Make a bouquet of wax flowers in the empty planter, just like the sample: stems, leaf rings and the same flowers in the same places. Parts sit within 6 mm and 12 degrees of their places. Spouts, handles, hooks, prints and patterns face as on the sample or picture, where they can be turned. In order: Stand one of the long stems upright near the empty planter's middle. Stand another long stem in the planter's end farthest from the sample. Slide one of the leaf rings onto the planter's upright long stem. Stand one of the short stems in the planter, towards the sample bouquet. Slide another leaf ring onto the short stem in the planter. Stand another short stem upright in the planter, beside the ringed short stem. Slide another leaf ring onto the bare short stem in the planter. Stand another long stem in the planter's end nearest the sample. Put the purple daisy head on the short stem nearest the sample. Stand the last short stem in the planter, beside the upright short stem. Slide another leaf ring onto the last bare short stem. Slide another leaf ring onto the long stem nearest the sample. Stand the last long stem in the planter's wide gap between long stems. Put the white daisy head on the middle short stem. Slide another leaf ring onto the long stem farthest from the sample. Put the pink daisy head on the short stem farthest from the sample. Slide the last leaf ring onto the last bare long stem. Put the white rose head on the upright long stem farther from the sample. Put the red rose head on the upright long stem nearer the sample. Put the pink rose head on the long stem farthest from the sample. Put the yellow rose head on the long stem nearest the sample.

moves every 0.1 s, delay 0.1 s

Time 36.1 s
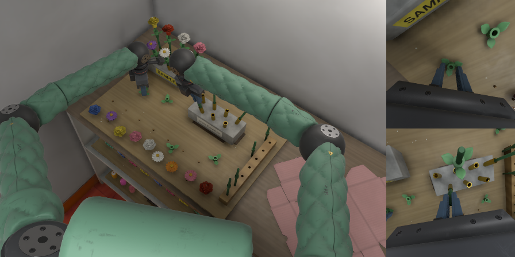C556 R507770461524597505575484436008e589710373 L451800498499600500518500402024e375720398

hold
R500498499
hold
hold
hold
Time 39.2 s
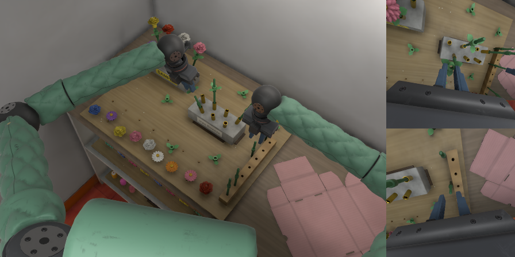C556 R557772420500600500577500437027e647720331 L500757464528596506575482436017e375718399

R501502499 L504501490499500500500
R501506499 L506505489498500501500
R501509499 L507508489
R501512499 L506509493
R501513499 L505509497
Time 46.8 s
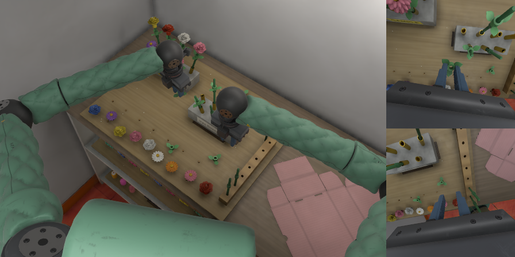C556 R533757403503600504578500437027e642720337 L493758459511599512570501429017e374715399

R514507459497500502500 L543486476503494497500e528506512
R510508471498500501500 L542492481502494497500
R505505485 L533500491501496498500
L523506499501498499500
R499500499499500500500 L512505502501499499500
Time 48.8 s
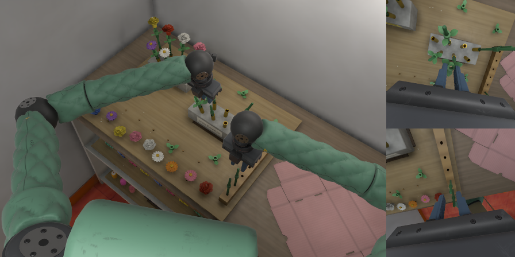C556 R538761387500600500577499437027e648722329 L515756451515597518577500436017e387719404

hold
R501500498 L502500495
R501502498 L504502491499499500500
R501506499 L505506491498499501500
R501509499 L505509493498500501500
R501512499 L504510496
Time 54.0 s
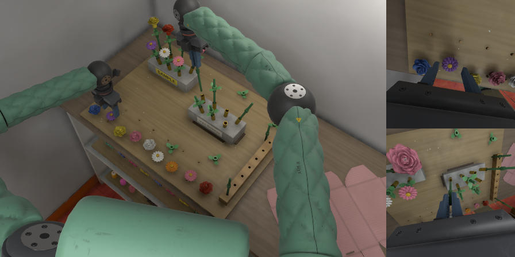C556 R507747482515597481576476439007e564681383 L422791464500600500577500437054e338710373

hold
hold
R501500498
hold
L501498499
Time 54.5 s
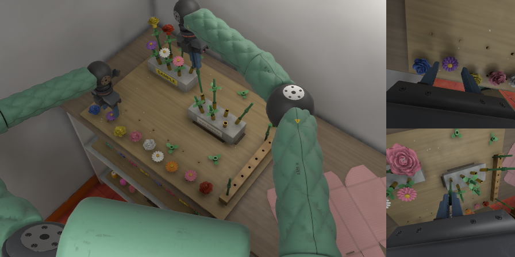C556 R506748482515597481575476439007e563682383 L422792464500600500578500437054e338710373

hold
hold
hold
R501502497 L500499498
R501506496 L499501498
R502508495 L499504498
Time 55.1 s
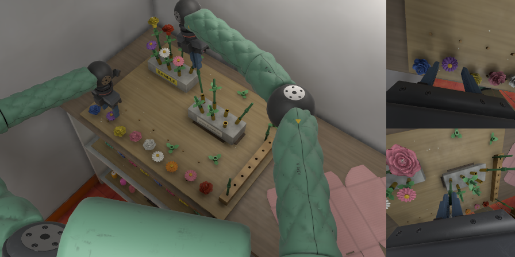C556 R507749482515597481575476439007e564683383 L422792464500600500578500437054e338710373

R503508496 L500507498
R503508496 L500509498
R503509496 L500509499
R503512495 L501507499
R503514495 L501506499
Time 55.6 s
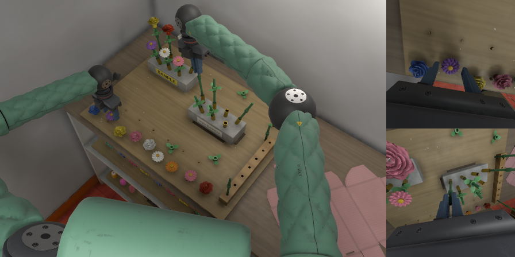C556 R508755481515597481575476439007e566686382 L422797464500600500578500437054e338712372

R502511495 L501503499
R501506496 L501501498
R501501497
hold
hold
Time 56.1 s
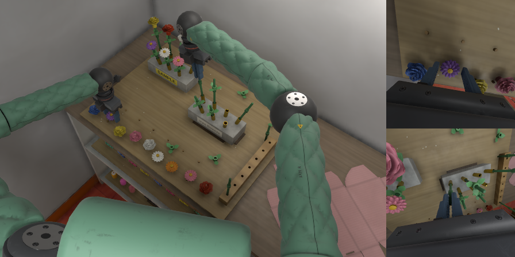C556 R508759480515597481575476439007e566688382 L422799464500600500578500437054e338712372

R501500498500500501520 L501498499500500500484
hold
hold
L500498499
hold
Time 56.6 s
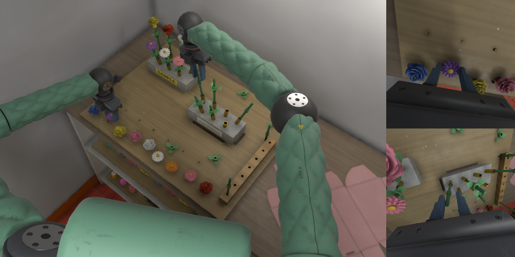C556 R508760480515597481576477439027e567688382 L422799464500600500577500437042e338713372

hold
hold
hold
R499491500 L501491499
R498483502 L503482499
R499475504 L514472499501500499500
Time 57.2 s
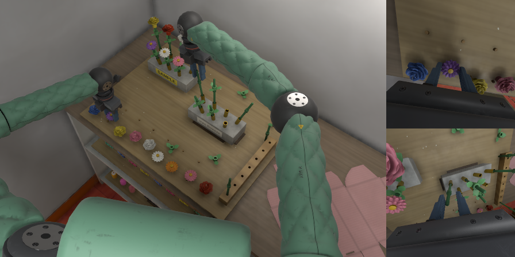C556 R508758481514597481576477439027e566686382 L422797464500600500578500437042e338711372

R504474505500501500500 L528466498501500497500
R520481500501502500500 L539465498501500496500
R537489493502503501500 L546466499501500495500e520503520
R548499485503505502500 L550468499501500495500
R550504478504506502500 L551468499501500494500
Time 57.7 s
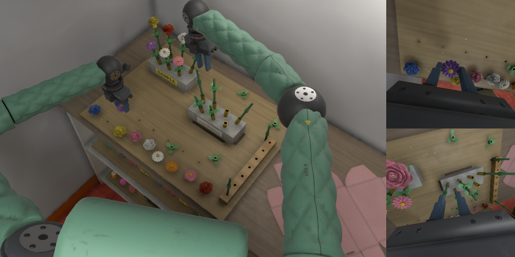C556 R518749481513598482574478436027e581682380 L440780464507600502577496437042e344711379

R548507473504506502500 L550470498501500494500
R546508470504507503500 L550471498501500494500
R543510469504507503500 L549472498501500494500
R544512469504507502500 L551472499502500493500e530506522
R543513469504507502500 L552474499502500494500
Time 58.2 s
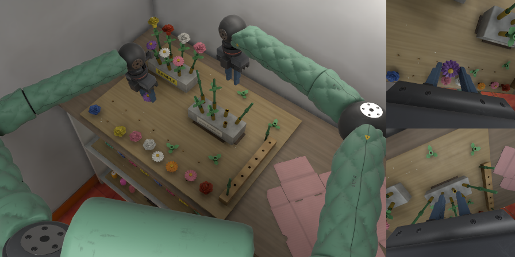C556 R543754466507599489566487426027e615686367 L467765463518598504577489437042e355713388

R544515467504508503500 L553474499501500494500
R542516466504508503500 L553476498501500495500
R540517465504507502500 L551479498501500495500
R535518465503505502500 L541486499501500496500
R531521464503505502500 L529493499
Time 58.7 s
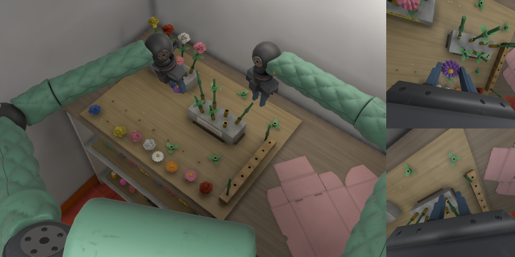C556 R565763449502600497556496417027e641691347 L495754463527596505575482436042e372716398

R520520469502504502500 L516498499
R510516477501503501500
R503509487 L500499499501500499500
R500503495
L500499499500500500500
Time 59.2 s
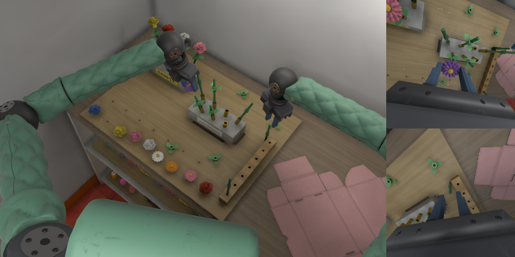C556 R572772437500600499551499414027e649695338 L500753463529596506575482436042e374717399

hold
hold
hold
hold
hold
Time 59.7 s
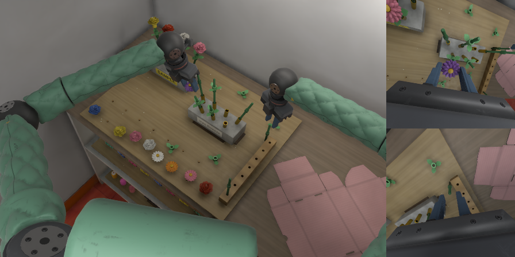C556 R572772437500600499551499414027e649695338 L501753463529596506575482436042e375717399

R500500499501500500500 L502501496e507501503
R500502499 L505504493e508502503
R500506499 L506507492
R500509499 L507511493499500501500
R500512499 L506512496
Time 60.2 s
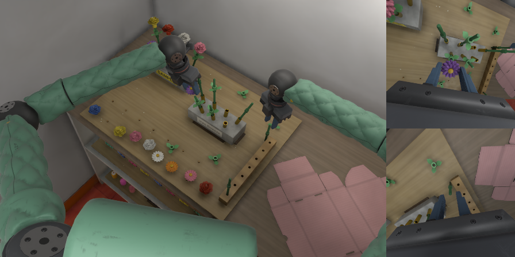C556 R572775437500600500551500414027e649696339 L503757461528596505575482436042e375718399

R501514499 L504510499
R501514499501500501500 L503509499
R500512499 L504508499
R500509499 L504507499
R500507499 L504507499
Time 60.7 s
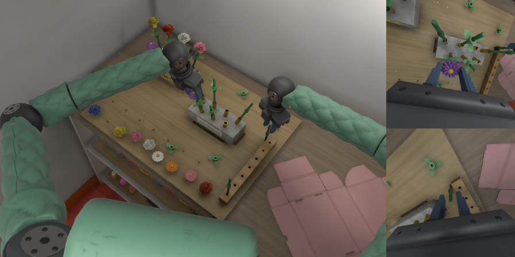C556 R572782437500600501551501414027e648700338 L504762461528596505575482437042e377720399

R500505499 L502503499
L501499499
R501500499
R501499499500500500473
hold
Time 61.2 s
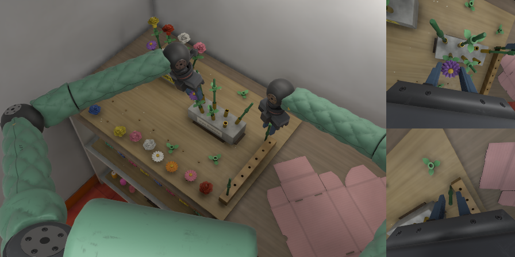C556 R572784438500600500551501414027e648701338 L505763461528596505575482437042e378721399

hold
hold
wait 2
L500499499500500500512
hold
hold
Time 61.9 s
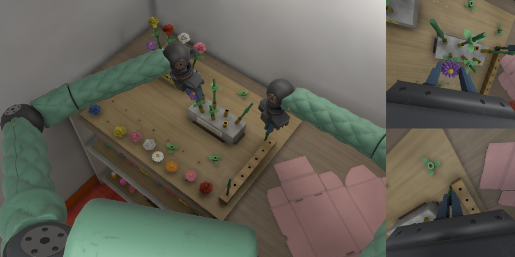C556 R572784437500600500551500414007e648701338 L504763461528596505575481437049e377721399

hold
R500494498 L500494498
R500487498 L498487498
R500475498 L494482494501501501500
R500462496500499500500 L489481488501503502500
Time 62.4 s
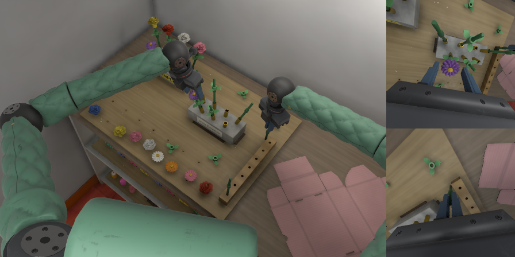C556 R572781437500600500551501414007e648700338 L504760461528596505575482436054e377720399

R497453491502497499500 L484490478500507503473
R492450486504494499500 L479507467500511505500
R482455485506491499500 L478522462501514508500e486500492
R469463488507490499500 L479529463501516509500
R457475493508489499500 L481533466500517509500
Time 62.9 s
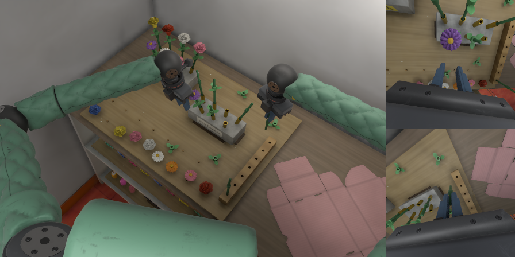C556 R566757432501600508560506420007e652690336 L493763446519598503563490423027e368717395

R450489499508489499500 L483536470500516508500
R446500504508489499500e472503528 L485540472500516509500
R449508508507490499500 L487542475501515509500
R457512510506491499500 L490541480501514507500
R470512510505494500500 L494532488500509505500
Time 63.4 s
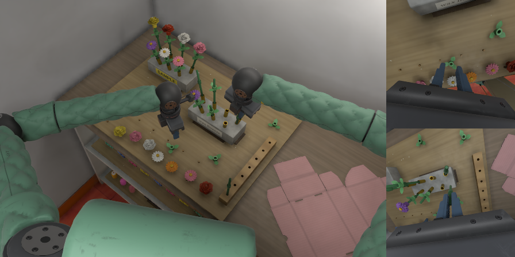C556 R537756435501597522576514436007e639689349 L484787431503600500537499407027e363722390

R482509507503497500500 L498521494500505503500
L501509497
R500500499
L501498499
R500499499 L500499499
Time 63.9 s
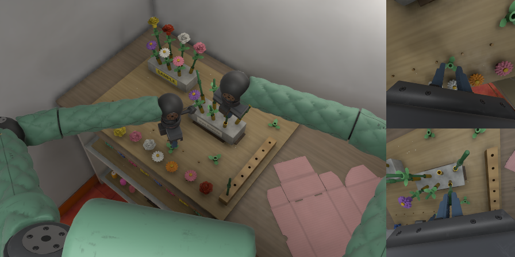C556 R533759437500597525577516438007e636691352 L484793430500600500533500406027e364724390

hold
hold
hold
hold
hold
hold
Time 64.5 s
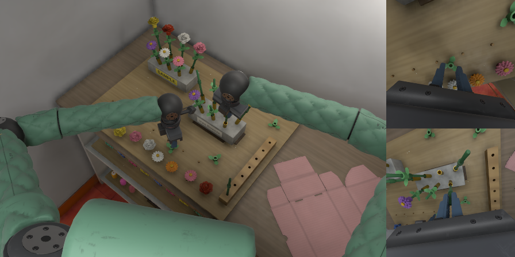C556 R532759437500597525577516438007e636691352 L484793430500600500533500406027e364724389

R500502500 L501499498500501500500
R501505501500499500500 L501501498
R501508501 L500505498500502501500
R501508502 L500507498500502501500
R500509502 L501509498500502500500
R500509502 L501509498500503500500
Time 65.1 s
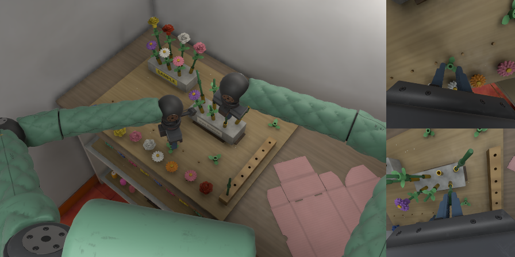C556 R533763439500597524578516439007e635693352 L484796429500600500530500405027e365726389

R501512502 L501508498
R501514502 L501506498
R501512501 L500504498
R501506501 L500502499
R501502500
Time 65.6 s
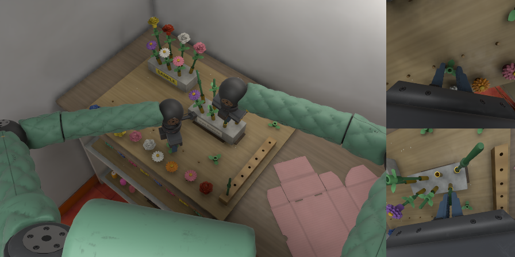C556 R532770440500597524578516439007e634696353 L484800429500600500528500404027e365727389

hold
hold
R501500499500500500520 L501499499500500500489
hold
hold
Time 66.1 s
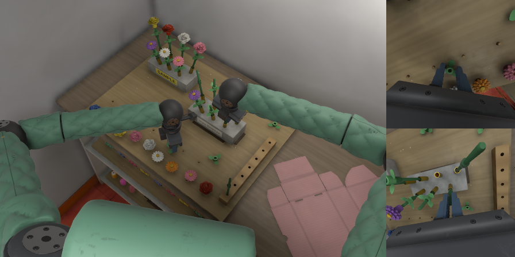C556 R533770440500597525578516439007e633697353 L484800429500600500528500404023e365727389

hold
hold
hold
R500491496 L500491499501499500500e504497504
R500483494 L501483499501498500500e503494505
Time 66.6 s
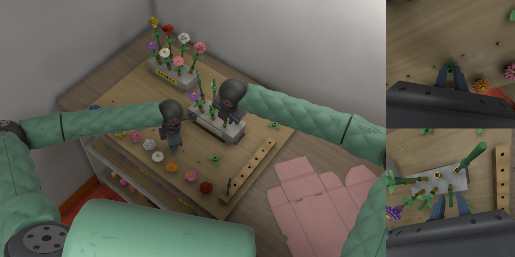C556 R532770440500597524578515439027e634696353 L484799429500600500529500404017e365726389

R501475489 L503475499501493499500e502494504
R501471481499500500500 L505471500502487498500
R501474467498500500500 L507469501502484498500
R502480454496500500500 L509470501502483498500
R503487447495500500500 L511474501502483498500
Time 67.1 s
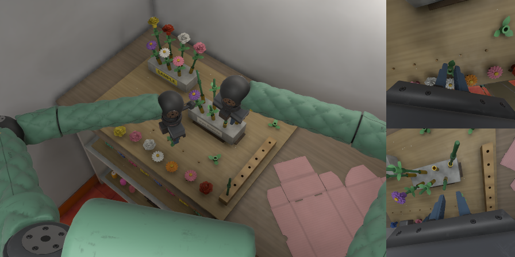C556 R533757427500598522578514439027e640690348 L486785430503600503549502413017e365723390

R503490445494500500500 L512476501503483497500
R503491443494500500500 L513477501503482497500
R503493442494500500500 L514479502502482497500
R502494442493500500500e513499487 L515481502502483498500
R503496442493500500500e514499486 L515482502503483498500
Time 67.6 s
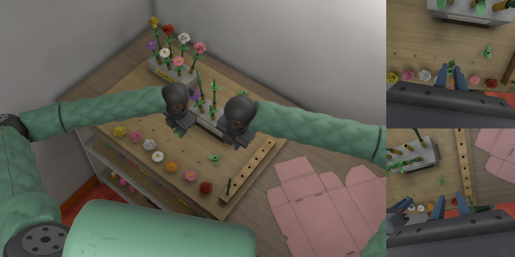C556 R534753397500599512578508438027e649688340 L493774431505599509575502434017e369724393

R503497442493500500500e513501486 L516483502503482497500
R502498444494501500500 L516484502502483497500
R502499444494500500500 L517484503503483498500e519503510
R502502450495500500500 L517485503503483498500e520503510
R502505463 L517486502503482497500e520505508
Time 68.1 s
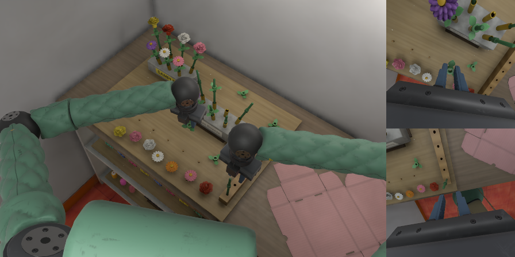C556 R535753368500600502578501437027e655689332 L502766433506599516592500461017e376725397

R501506477498500500500 L518486503502482497500
R500504489 L519487503502483497500
R500501496499500500500 L519487503503483498500
L520488503503483498500
L521488503503483497500
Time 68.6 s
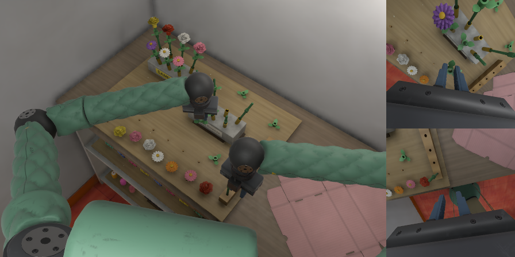C556 R535755363500600500577500437027e656691331 L512760435505597522600497493017e387728400

L522488503503482497500
L524489503503482498500
L526490504502483498500
L526491505502484497500e534504508
L523495504502487498500e529504506
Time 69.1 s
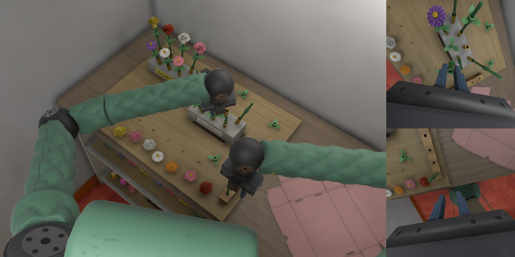C556 R535755363500600500578500437027e656691331 L525755438502596527596491525017e403731404

L518499503502490499500e524504504
L510500501501495499500
L503499500
L499499499
hold
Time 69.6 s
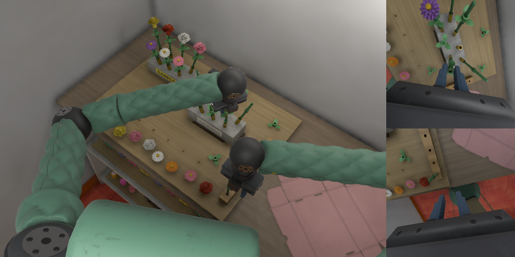C556 R536755363500600500578500437027e656691331 L530755439500596528594490534017e409732405

hold
hold
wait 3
R498499499 L499499499
hold
hold
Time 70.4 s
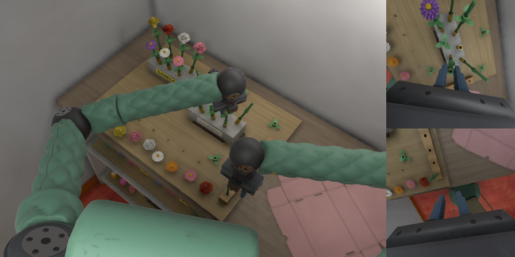C556 R535755363500600500578500437027e656691331 L530755439500596528594490534017e409732405

hold
L502503497500499499500
L504508496499499498500
L503510498
L501511501499500499500
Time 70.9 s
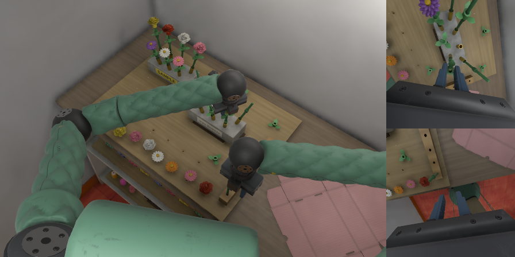C556 R535755363500600500578500437027e656691331 L531757438501596528593489535017e409734404

L500514502
L500516504
L499519505
L500521506
L500517504e502505498
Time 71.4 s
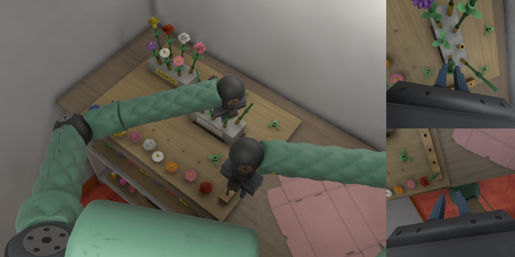C556 R535755363500600500578500437027e656691331 L531766440502596527593488535017e409737402

L500511502500500500510
L499504501
hold
hold
hold
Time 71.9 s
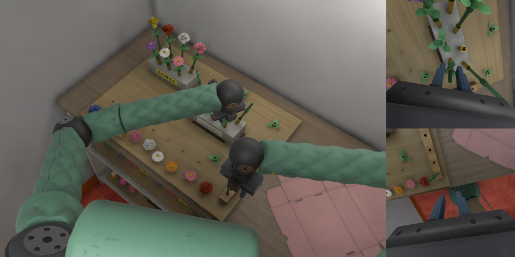C556 R535755363500600500578500437027e656691331 L531772442502596527593488535027e408739401

R499499500
hold
hold
hold
L500492497
L500484494
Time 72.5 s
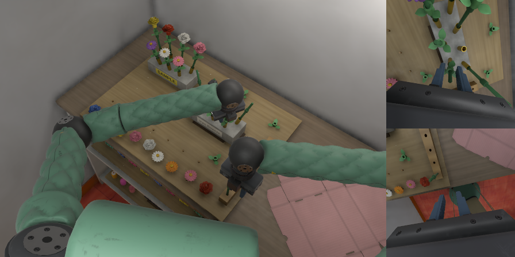C556 R535755363500600500578500437027e656691331 L531772442502596527593488535027e408739402

L500474492
L499470489
L495477482498502501500e500493504
L492490475496503501500e495498500
L488507467494505501500
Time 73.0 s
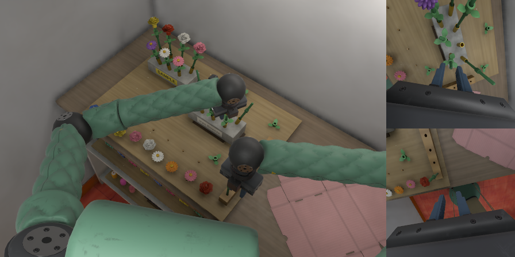C556 R535755363500600500578500437027e656691331 L530761436502597525594490533027e407736403

L485522461492508501500
L486535465490509502500
L489543471489509502500
L493547479490509502500e494516488
L494547485491508502500e497514490
